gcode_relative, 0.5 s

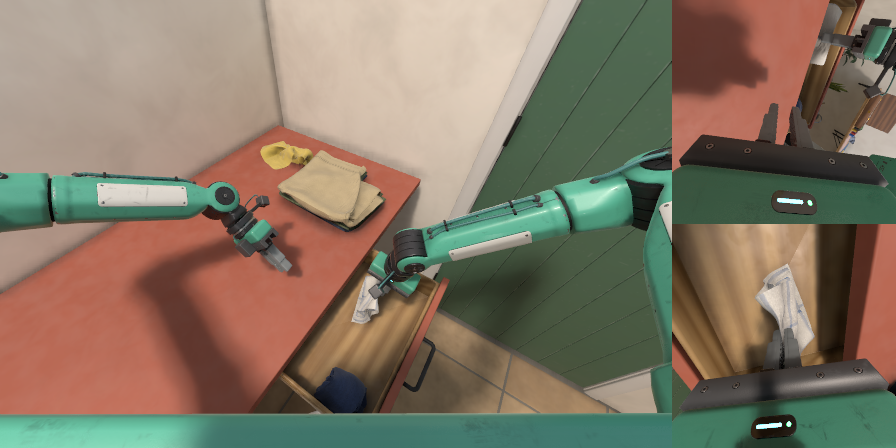R 481 -121 793, 10 16 -98, 53 83 19, 3. L 493 127 890, -33 -61 -72, -35 -63 70, 17. Base. Head 0 48. Camera 135 0 1444, 67 0 -75, 0 -100 0

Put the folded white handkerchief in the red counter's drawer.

T1 G91 G1 X-6.6 Y-18.2 Z-19.7 A-5.7 B3.3 C4.2 S0.0
